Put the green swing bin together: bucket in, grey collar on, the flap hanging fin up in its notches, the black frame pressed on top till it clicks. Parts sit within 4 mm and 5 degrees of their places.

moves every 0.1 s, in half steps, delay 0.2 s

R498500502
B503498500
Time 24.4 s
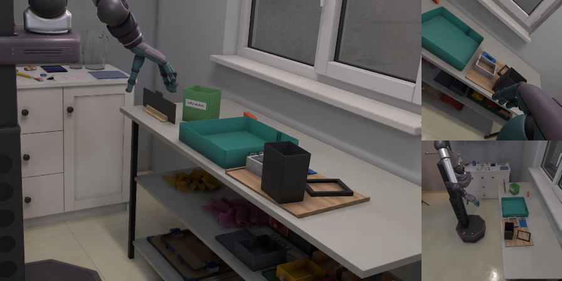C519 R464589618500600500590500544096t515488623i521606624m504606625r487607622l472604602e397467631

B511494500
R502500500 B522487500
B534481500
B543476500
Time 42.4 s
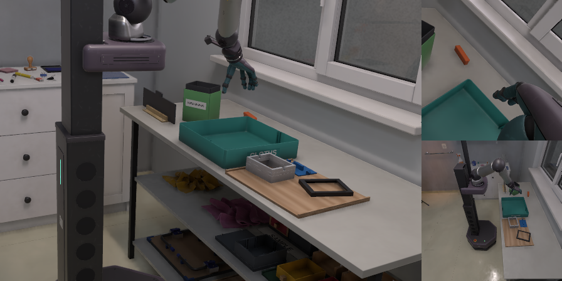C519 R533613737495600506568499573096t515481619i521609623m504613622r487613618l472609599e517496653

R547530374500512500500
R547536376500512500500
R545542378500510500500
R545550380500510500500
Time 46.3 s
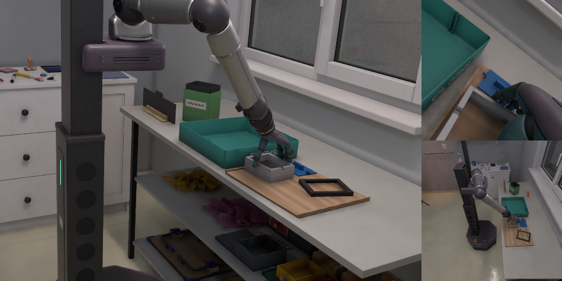C519 R560655669497600508583498556096t515484621i521603625m504598625r487598621l472596607e502536608

Rr500496501
hold
hold
R498482500i500491502
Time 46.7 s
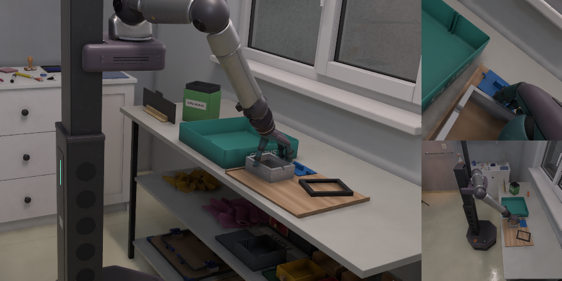C519 R560655669497600508583498556096t516487622i521599625m504599625r487599622l472596607e502535608

R498462500
R498432502
R498408502500498500500
R495386506500494500500
R495374512500492502500
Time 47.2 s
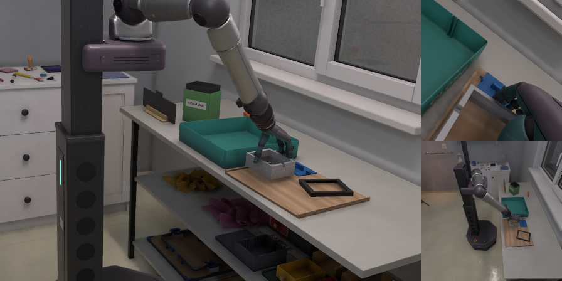C519 R561650668497600508583498556096t516487622i521599626m504599625r487599622l472596607e501530608

R490370525500492502500t498515504r501497500
R484372541500492502500
R477382560500492502500
R471394578500490502500
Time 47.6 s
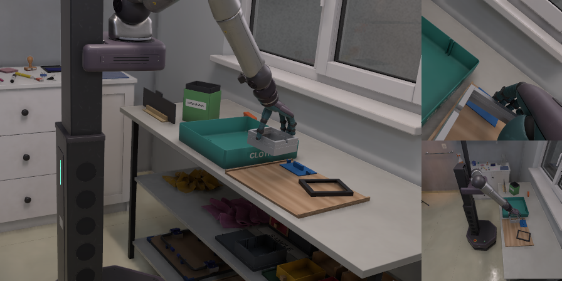C519 R560629670496600508581499559096t516487622i521599626m504599625r487599622l472596607e499509612

R465416595500490504500
R460436609500490504500
R457456619500490502500
R455472624500490502500t500516504
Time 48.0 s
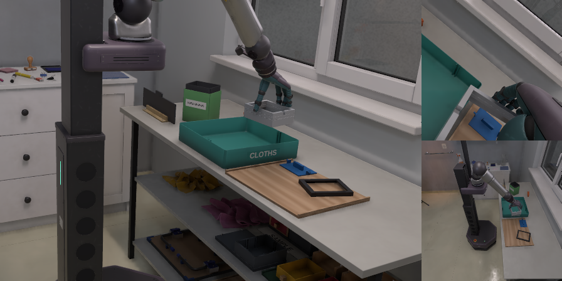C519 R556610682494600507577500564096t515486622i521598626m504599625r488599622l472596607e497491623

R455484626500490502500
R453492626500490502500
R453496626502490502500e535492585
R453498626502490502500t500515504m501495501r500496501e534496587
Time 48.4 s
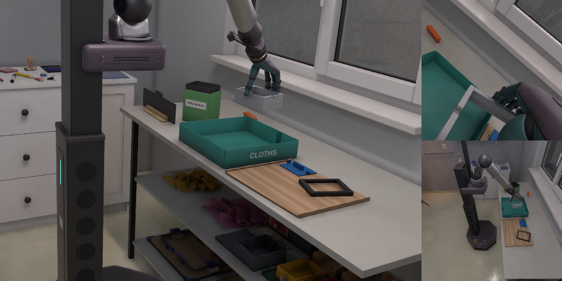C519 R548605704492599506573501568096t515486622i521598626m504599625r488599622l472596607e501483638

R455498626500490502500e532498595
R455498626500490502500e525496605
R455498626500490502500e518496610
R455498626500490502500t500515503r500498500e510494615
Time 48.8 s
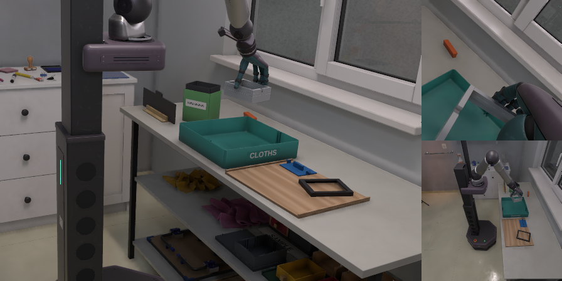C519 R540604726490599506569502572096t515486622i521598626m504599626r488598622l472596607e507481654

R455496626500490502500
R453498626500488502500
R455496626500490502500
R453498626500490502500
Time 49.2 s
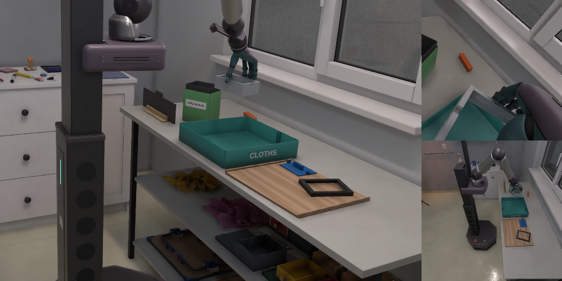C519 R532604748488599505564504577096t515486622i521598626m504598626r488599622l472596607e509480674

R455496626500490502500
R453498624500490500500
R455496624502490500500
R455498624502492500500
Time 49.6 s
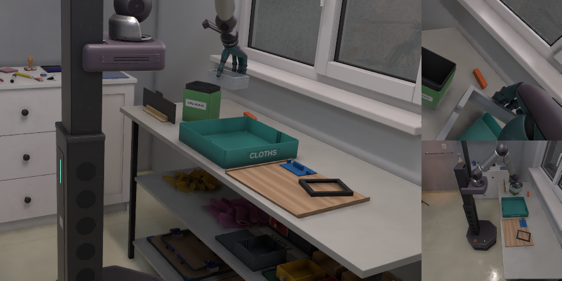C519 R524605771486599504559505580096t516487622i521598626m504598626r488599622l472596607e504479697

R455500624500492502500
R455504624500492502500
R455508622500492500500e397538621
R458514611502492500500e411548602
